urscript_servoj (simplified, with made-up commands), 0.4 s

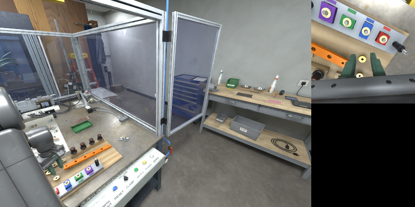R joints -4 36 86 1 57 -26, 558 -26 129, 2 1 -100, -49 87 0, 30. Torso joints 432. Base. Camera -106 -68 707, 61 -67 -42, -74 -67 0
servoj([-0.0730, 0.6304, 1.5064, 0.0140, 0.9874, -0.4515])
rq_move(184)
set_torso([0.432])
set_base([0.000, 0.000, 0.0000])

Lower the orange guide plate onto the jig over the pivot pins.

servoj([0.1034, 0.7394, 1.3414, 0.0325, 1.0373, -1.1266])
rq_move(138)
set_base([0.000, 0.000, -0.0005])
